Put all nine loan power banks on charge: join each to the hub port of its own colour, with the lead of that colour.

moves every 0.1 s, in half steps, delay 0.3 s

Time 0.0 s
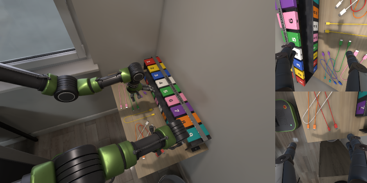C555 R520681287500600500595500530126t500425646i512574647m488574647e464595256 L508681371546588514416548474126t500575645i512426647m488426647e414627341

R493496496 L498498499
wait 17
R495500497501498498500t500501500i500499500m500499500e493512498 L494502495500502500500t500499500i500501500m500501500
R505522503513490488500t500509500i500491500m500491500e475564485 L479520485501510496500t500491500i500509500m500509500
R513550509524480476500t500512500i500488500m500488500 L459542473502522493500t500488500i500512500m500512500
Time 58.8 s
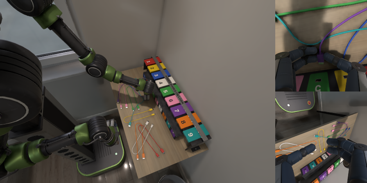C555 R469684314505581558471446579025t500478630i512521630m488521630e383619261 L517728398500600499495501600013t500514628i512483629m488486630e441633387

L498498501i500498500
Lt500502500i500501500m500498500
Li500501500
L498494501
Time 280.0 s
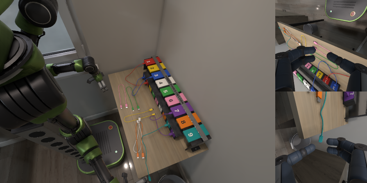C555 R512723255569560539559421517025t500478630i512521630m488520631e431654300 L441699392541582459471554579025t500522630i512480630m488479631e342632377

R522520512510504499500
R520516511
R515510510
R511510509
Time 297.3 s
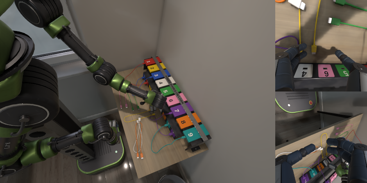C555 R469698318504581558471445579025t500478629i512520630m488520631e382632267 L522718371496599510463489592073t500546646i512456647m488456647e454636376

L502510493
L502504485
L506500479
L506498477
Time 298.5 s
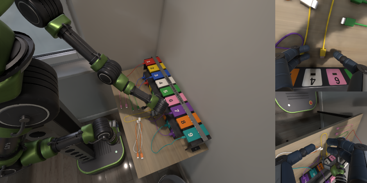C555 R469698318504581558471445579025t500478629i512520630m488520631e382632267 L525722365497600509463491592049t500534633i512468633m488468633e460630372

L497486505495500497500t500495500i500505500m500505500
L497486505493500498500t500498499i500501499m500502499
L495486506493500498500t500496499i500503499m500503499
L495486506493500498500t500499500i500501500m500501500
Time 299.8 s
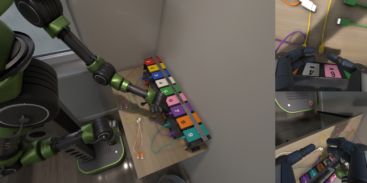C555 R469698318504581558471445579025t500478629i512520630m488520631e382632267 L524717366500600500463499593025t500522630i512479631m488480631e453637377

L498538501
L498538501
L498538501
L498532501
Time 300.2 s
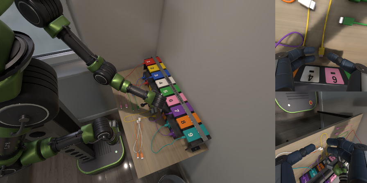C555 R469698318504581558471445579025t500478629i512520630m488520631e382632267 L524723366500600500463500593025t500522630i512479631m488480631e454636376

L498526501
L498514501
Lt500496501i500505500m500504500
Lm500505500
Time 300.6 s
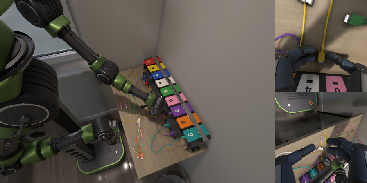C555 R469698318504581558471445579025t500478629i512520630m488520631e382632267 L525728366500600500463500593025t500521629i512479631m488480631e459632374

Li500505500m500505500
Lt500496501i500505500m500505500
Li500505500m500505500
Lt500497501i500505500m500505500
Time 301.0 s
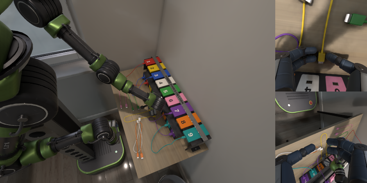C555 R468698318505581558471445579025t500478629i512520630m488520631e382632267 L525728366500600501463499593018t500518628i512483631m488484631e459632374

Lt500502501i500505500m500499500
Li500505500m500499500
Li500505500
Lt500502502i500504501
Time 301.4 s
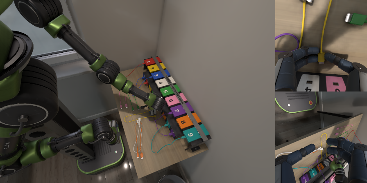C555 R468698318505581558471445579025t500478629i512520630m488520631e382632267 L525728366500600501463500593011t500516628i512489630m488487631e459632374

Lt500502502i500504501
Lt500502502i500504501
Li500505501
Li500505500
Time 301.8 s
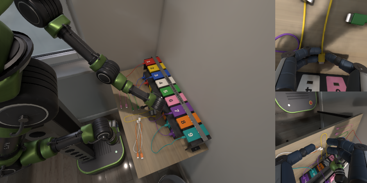C555 R469698318505581558471445579025t500478629i512520630m488520631e382632267 L525728366500600500463500593011t500517628i512493630m488486630e459632374

Li500505500
Li500501500
Lt500499500i500502499m500502499
Lt500497499i500503498m500503498
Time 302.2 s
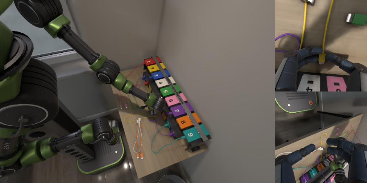C555 R469698318505581558471445579025t500478629i512520630m488520631e382632267 L525728366500600500463500593011t500518628i512495631m488486630e460631374

Lm500503499
hold
hold
L495500504
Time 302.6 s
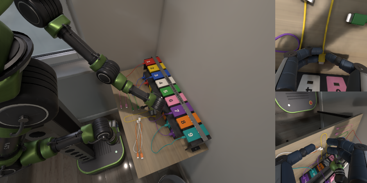C555 R469698318505581558471445579025t500478629i512520630m488520631e382632267 L525729366500600500463500593009t500518627i512495630m488487629e460632374

L495494504
L495486504
L496480501
L496476501t500498500
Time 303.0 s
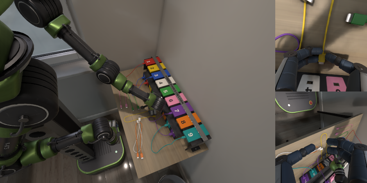C555 R469698318504581558471445579025t500478629i512520630m488520631e382632267 L525728366500600500463500593009t500518628i512495630m488488630e459632375

L496472499t500499500i500502499
L488462501499494498500
L477450500499488498500i500503499
L468440503495486491500
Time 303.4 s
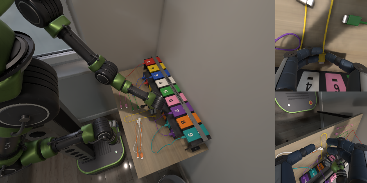C555 R469698318504581558471445579025t500478629i512520630m488520631e382632267 L524725366500600500463500593009t500518628i512495631m488488630e455635376

L461434503492490479500t500498499
L455424509488496466500i500503498
L450414513485500456500t500497499i500504498m500502499
L445398518485502455500
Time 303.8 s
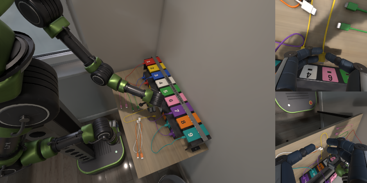C555 R469698318504581558471445579025t500478629i512520630m488520631e382632267 L520715366506600498457504590009t500518628i512495631m488488630e444643379

L442388523487504456500
R498500501 L444380529498506457500
L446380530510508457500
L449380534525508459500
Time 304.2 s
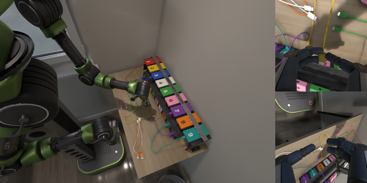C555 R469698318504581558471445579025t500478629i512520630m488520631e382632267 L512698369531594489461523589009t500518628i512496631m488488630e421653387

L453382537538508460500
L458382542546504459500
L462384547551500460500
L465386552549496463500
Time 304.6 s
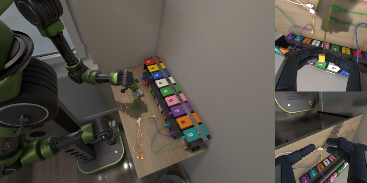C555 R469698318504581558471445579025t500478629i512520630m488520631e382632267 L503677375553585498472520594009t500518628i512496631m488488630e404655393

L471388558546490466500
L477390565539484470500
L483400570530480474500
L495434568519480486500
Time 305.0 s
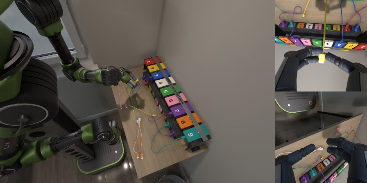C555 R468698318505581558471445579025t500478629i512520630m488520631e382632267 L497656384571568521472499596009t500518628i512496631m488488630e396655397

L506478557510482499500
L518536526496494516500
L524582495484506530500t500498500i500503498m500501500
L528610475472512540500
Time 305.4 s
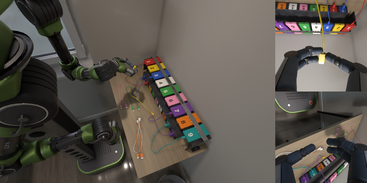C555 R468698318505581558471445579025t500478629i512520630m488520631e382632267 L496643396573557538461490592009t500518628i512496631m488488630e396655397

L530620468462514542500m500502499
L531622472457510544500t500497499
L534622475453508545500i500504498m500503499
L536622481457504546500
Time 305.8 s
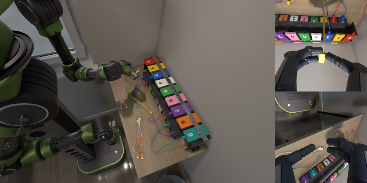C555 R468698318505581558471445579025t500478629i512520630m488520631e382632267 L500661394561575525467495594009t500518629i512496631m488488630e400655395

L539622484464502548500
L541624490477502549500
L540624494490502551500t500496499
L537622504500504550500
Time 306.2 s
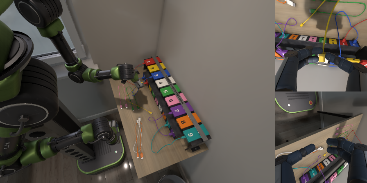C555 R469698318505581558471445579025t500478629i512520630m488520631e382632267 L506683389538593502469511595009t500518629i512496631m488488630e411654392

L532618516505504546500
L521610542505506532500t500496498
L509598566502506514500i500505497
L503576580499502502500
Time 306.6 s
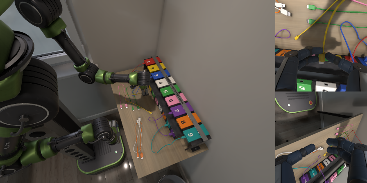C555 R469698318505581558471445579025t500478629i512520630m488520631e382632267 L513705389508600498469504595008t500517629i512496631m488488631e429650389

L502554583497496497500
L503532572497492497500
L504520557497492497500
L504510534
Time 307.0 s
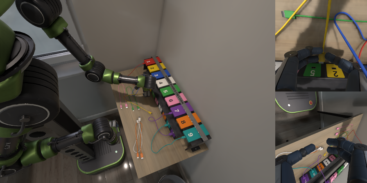C555 R469698318504581558471445579025t500478629i512520630m488520631e382632267 L514720402501600498470502595008t500517629i512496631m488488631e434649392

hold
L499498504
hold
L498498501
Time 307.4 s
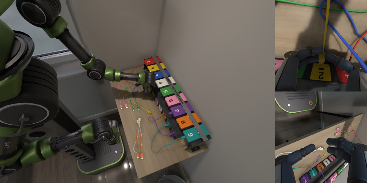C555 R469698319504581558471445579025t500478629i512520630m488520631e382632267 L515723409503600496466504594008t500517629i512496631m488488631e435648394

hold
hold
L505496503499500502500
L511492503
L514492504
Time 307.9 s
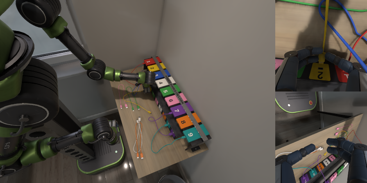C555 R469698319504581558471445579025t500478629i512520630m488520631e382632267 L515723409503600497466504594008t500517629i512496631m488488631e435648394

L512496505
L509498503
L507498504
L507500502
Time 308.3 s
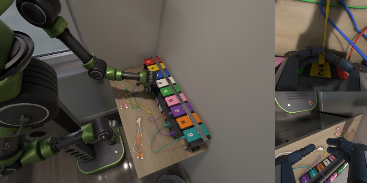C555 R469698318504581558471445579025t500478629i512520630m488520631e382632267 L517722410502600496466504594008t500517629i512496631m488488631e438647395

L507502502
L505502503
L505500503
L505500503
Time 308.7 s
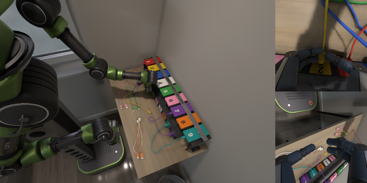C555 R469698318505581558471445579025t500478629i512520630m488520631e382632267 L519722411502600496466504594008t500517629i512496631m488488631e440647395

L507498502499500498500
L507498504502500491500
L509498503504500486500
L509498503506502484500
